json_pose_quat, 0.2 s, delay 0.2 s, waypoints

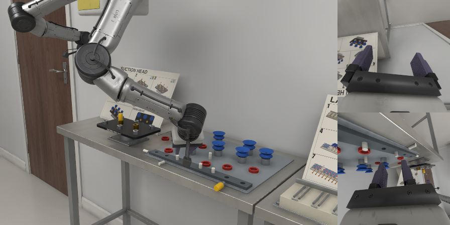R 97 -375 83, 24 61 -76, -93 36 0, 36. L 24 475 231, 0 0 -100, 0 100 0, 94. Base. Camera -477 -1253 489, 49 83 -26, 86 -50 1
{"right": {"position": [0.097, -0.375, 0.083], "rotation": [0.288, -0.528, 0.774, 0.197], "gripper": 0.036}, "left": {"position": [0.024, 0.475, 0.231], "rotation": [0.000, 0.000, -1.000, 0.000], "gripper": 0.094}, "base": [0.000, 0.000, 0.000]}

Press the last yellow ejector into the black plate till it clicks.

{"right": {"position": [0.114, -0.466, 0.073], "rotation": [0.379, -0.339, 0.847, 0.153]}, "left": {"position": [0.025, 0.475, 0.232]}, "base": [0.000, 0.000, -0.001]}
